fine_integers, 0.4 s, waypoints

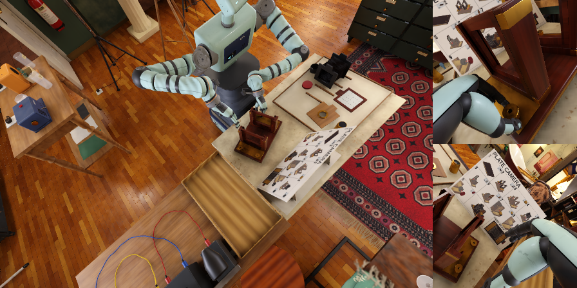R 458 -342 291, 0 0 -100, 98 17 0, 81, tips 13 -10 103, 18 89 104, 3 90 105. L 424 -122 43, 0 -31 -95, -100 1 0, 12, tips 13 -22 105, 12 -57 106, 5 -38 53. Base. Camera 867 -563 1037, -43 12 -89, 63 75 -20
45849,-34180,29147,20184,24050,-18,8060,1261,-1036,10329,1781,8899,10428,340,8963,10528,42409,-12165,4309,20421,-20597,3298,1239,1307,-2243,10488,1247,-5723,10552,542,-3761,5255,0,0,0

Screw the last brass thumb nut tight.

45870,-34153,29145,20238,24016,-38,8060,1258,-1031,10331,1785,8896,10429,337,8961,10529,42420,-12161,4292,20421,-20597,3296,2127,1304,-1548,10486,1249,-6393,10555,542,-3561,5855,15,50,2
